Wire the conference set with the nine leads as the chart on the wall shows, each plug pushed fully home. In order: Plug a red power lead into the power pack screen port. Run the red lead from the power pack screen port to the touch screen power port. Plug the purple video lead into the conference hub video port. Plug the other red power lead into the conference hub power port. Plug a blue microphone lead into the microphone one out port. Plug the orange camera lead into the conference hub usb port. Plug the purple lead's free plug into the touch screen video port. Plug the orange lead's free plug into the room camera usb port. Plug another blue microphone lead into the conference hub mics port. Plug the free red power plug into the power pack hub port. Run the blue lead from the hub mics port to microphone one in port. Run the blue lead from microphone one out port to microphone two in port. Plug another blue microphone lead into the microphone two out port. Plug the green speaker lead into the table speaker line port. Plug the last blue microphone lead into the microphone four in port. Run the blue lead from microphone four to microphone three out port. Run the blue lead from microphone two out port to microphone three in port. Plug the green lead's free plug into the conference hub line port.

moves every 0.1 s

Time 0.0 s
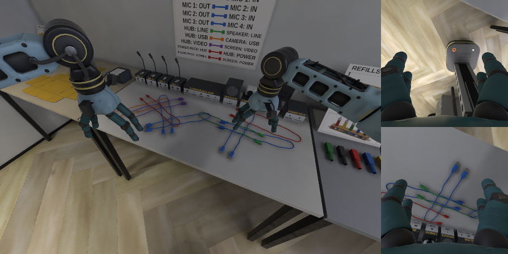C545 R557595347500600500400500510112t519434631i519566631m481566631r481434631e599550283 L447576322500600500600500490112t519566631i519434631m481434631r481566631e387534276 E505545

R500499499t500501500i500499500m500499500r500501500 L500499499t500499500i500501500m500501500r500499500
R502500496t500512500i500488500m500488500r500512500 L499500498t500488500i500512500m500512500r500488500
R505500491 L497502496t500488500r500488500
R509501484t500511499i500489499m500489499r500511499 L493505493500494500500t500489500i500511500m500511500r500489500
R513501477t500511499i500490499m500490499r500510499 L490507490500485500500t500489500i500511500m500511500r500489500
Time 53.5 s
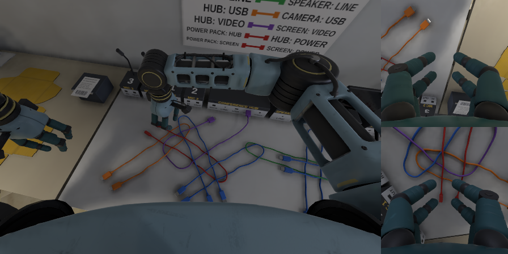C560 R480615322500600500458500409023t518480631i519519631m481519631r481481631e557555305 L408595292500600500400500500027t518521631i519478631m481479631r481521631e377559226 E500560

B504522500
B502510500
hold
hold
hold
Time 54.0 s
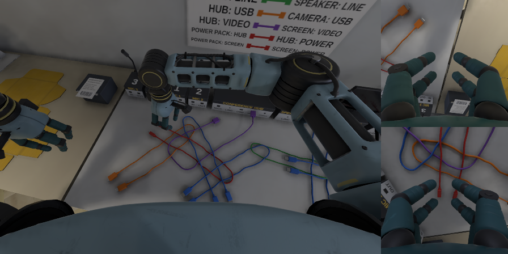C560 R479615322500600500458500409023t518480631i519519631m481519631r481481631e554555305 L408595292500600500400500500027t518521631i519478631m481479631r481521631e373559227 E500560

hold
hold
hold
hold
R495510506500503500500
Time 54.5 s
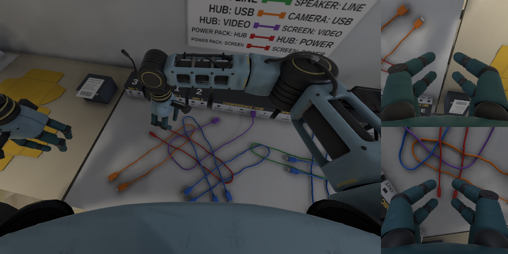C560 R479615322500600500458500409023t518480631i519519631m481519631r481481631e554555305 L408595292500600500400500500027t518521631i519478631m481479631r481521631e374559227 E500560

R487522514501505500500
R482531519501506500500
R482531519501506501500
R488522513
hold
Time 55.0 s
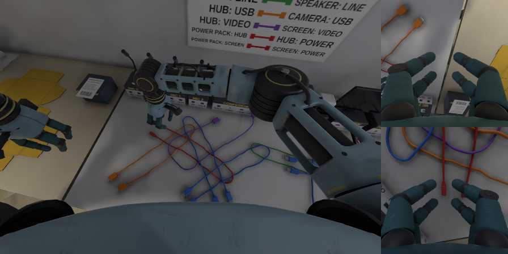C560 R473626329500600500451500413023t518480631i519519631m481519631r481481631e545560303 L408595292500600500400500500027t518521631i519478631m481479631r481521631e374559226 E500560

hold
R501500500
hold
hold
R500510500
R500521500
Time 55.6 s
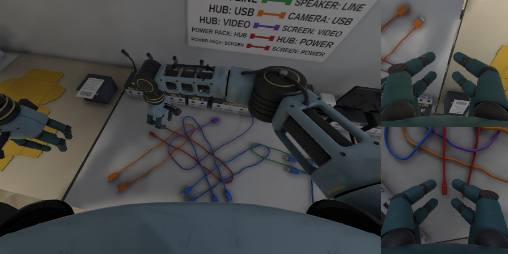C560 R472627329500600500451500413023t518480631i519519631m481519631r481481631e544561303 L408595292500600500400500500027t518521631i519478631m481479631r481521631e374559227 E500560

R501529500
R501530499500499500500
R501523499
R501515499t500504500i500495500m500495500r500505500
hold
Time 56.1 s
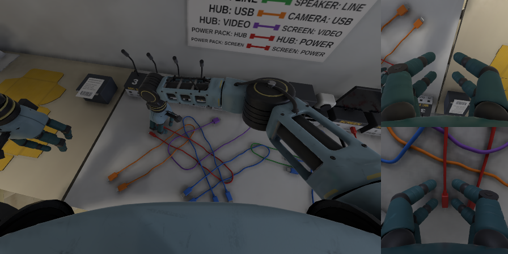C560 R472638330500600500452500412021t518481631i519518631m481518631r481481631e542566301 L408595292500600500400500500027t518521631i519478631m481479631r481521631e374559226 E500560

Rt500504500i500495500m500495500r500505500
Rt500504500i500495500m500495500r500505500
Rt500504500i500495500m500495500r500505500
Rt500504500i500495500m500495500r500505500
Rt500504501i500495500m500499500r500501500
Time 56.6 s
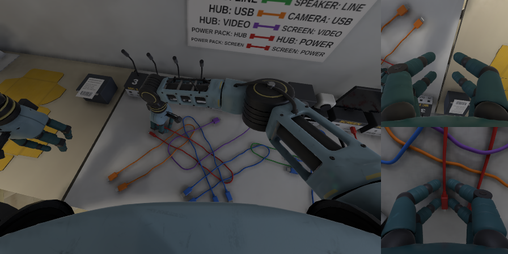C560 R472639330500600500452500412007t518488631i519511631m481513632r481487632e542567301 L408595292500600500400500500027t518521631i519478631m481479631r481521631e374559227 E500560

Rt500504500i500495500m500500499r500500499
Rt500505500i500495500r500500499
Rt500506500i500494500
Ri500494500
Rt500508496i500488494m500490496r500510496
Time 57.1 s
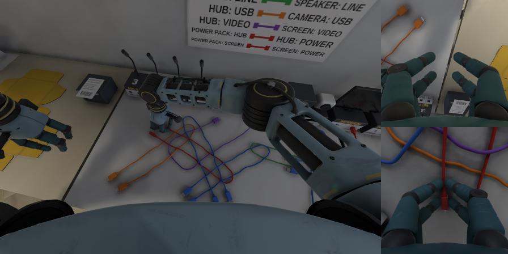C560 R472638330500600500452500412001t518491633i519508633m481513631r481487631e542567301 L408595292500600500400500500027t518521631i519478631m481479631r481521631e374559227 E500560

Rt500522487i500469480m500470484r500530484
Rt501532477i500456462m500458468r500542468
Rt501535474i500454456m500455462r500545462
R501499499
R501496499t500532477i500456458
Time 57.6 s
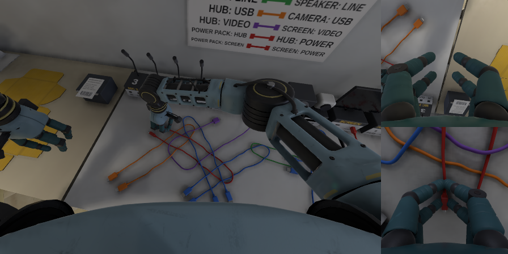C560 R472639330500600500452500412000t519494630i519504631m481511630r481490630e542567301 L408595292500600500400500500027t518521631i519478631m481479631r481521631e374559227 E500560

R501490499i500457458
R501485499
R501480499e499488504
R501477499
R501478500
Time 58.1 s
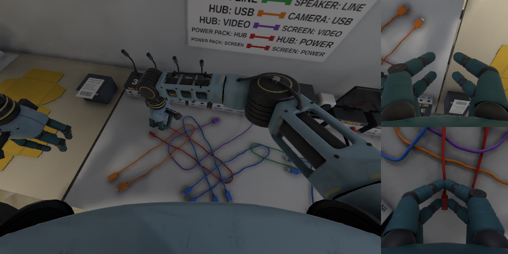C560 R472633330500600500452500412000t519494630i519504631m481511630r481490630e543563302 L408595292500600500400500500027t518521631i519478631m481479631r481521631e374559226 E500560

R501483499
R501490499
hold
hold
hold
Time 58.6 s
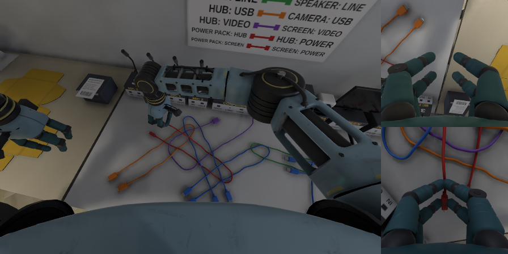C560 R472628330500600500452500412000t519495630i519505631m481511630r481490630e543561303 L408595292500600500400500500027t518521631i519478631m481479631r481521631e374559226 E500560

hold
R503488499500504500500
R508478499500508500500
R524471499500514500500
R542473498500518500500
R562481496499522499500e562490505
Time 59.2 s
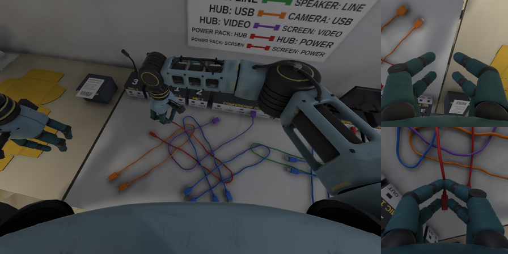C560 R479620329500600501440500420000t519495630i519504631m481511630r481490630e552558305 L408595292500600500400500500027t518521631i519478631m481479631r481521631e374559227 E500560

R574489494499524499500e570492500
R581497491499526499500e576496492
R583500489499527500500e577498484
R583503487499527500500e576498476
R583504486499527499500
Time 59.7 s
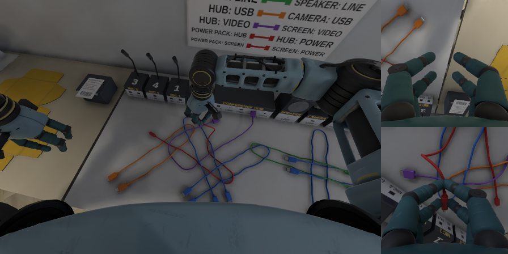C560 R511618326499600501415500447000t519495630i519504631m481511630r481490630e584555301 L408595292500600500400500500027t518521631i519478631m481479631r481521631e374560226 E500560

R583504485499527499500
R583505485498527499500
R583505486499527499500
R583506487499527499500
R582511493499527499500
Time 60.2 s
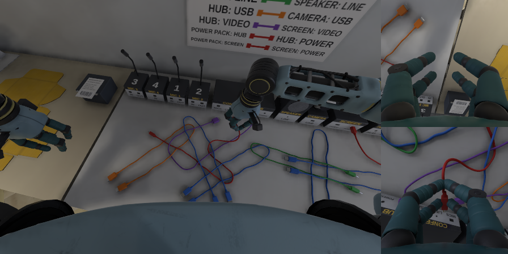C560 R546620321499600501401499484000t519495630i519505631m481511630r481490630e611555281 L408595292500600500400500500027t518521631i519478631m481479631r481521631e374560226 E500560

R579516501499526499500
R569523512499524499500
R556526520499521499500e508501485
R539525522500514499500e501501498
R526520519500508499500
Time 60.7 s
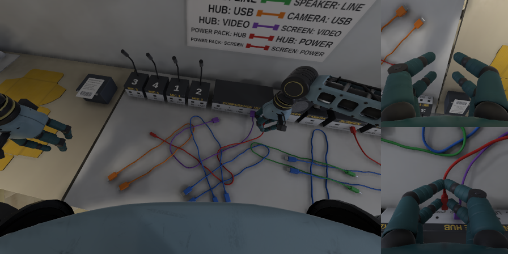C560 R573629326499600499402499518000t519495630i519505631m481511630r481490630e620555268 L408595293500600500400500500027t518521631i519478631m481479631r481521631e373559227 E500560

R514512512
hold
hold
hold
hold
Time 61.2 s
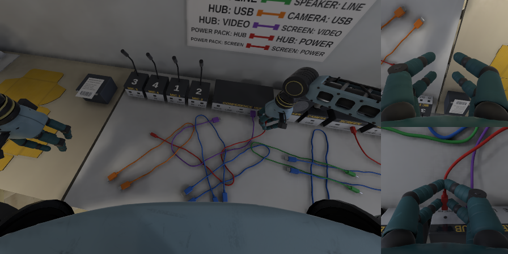C560 R577632329500600499402500521000t519495630i519505631m481511630r481490630e619556269 L408595292500600500400500500027t518521631i519478631m481479631r481521631e373559227 E500560

hold
hold
hold
R499500499
hold
hold
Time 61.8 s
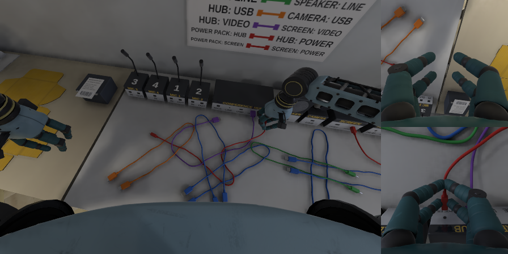C560 R577632329500600499402500521000t519495630i519505631m481511630r481490630e619556269 L408595292500600500400500500027t518521631i519478631m481479631r481521631e373559227 E500560

hold
R500499500
R501499502501499500500
R501500504
R502500505502499500500
R501500505
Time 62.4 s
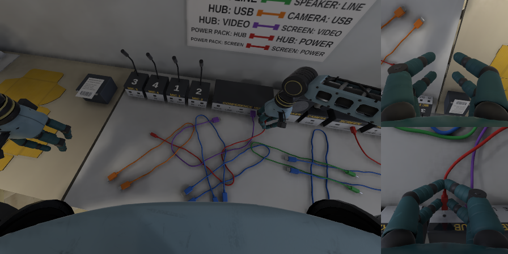C560 R577632330500600501402500520000t519495630i519505631m481511630r481490630e619556269 L408595292500600500400500500027t518521631i519478631m481479631r481521631e373559227 E500560

R501499505
R501499505
R502500506
R502500506
R502500506
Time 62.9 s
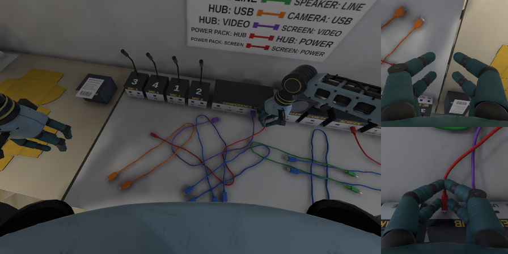C560 R578632333500600501402500520000t518495630i519505631m481510630r481490630e618556271 L408595292500600500400500500027t518521631i519478631m481479631r481521631e373559227 E500560

R502499506
R502499507
R502499508
R502499509
R502499510
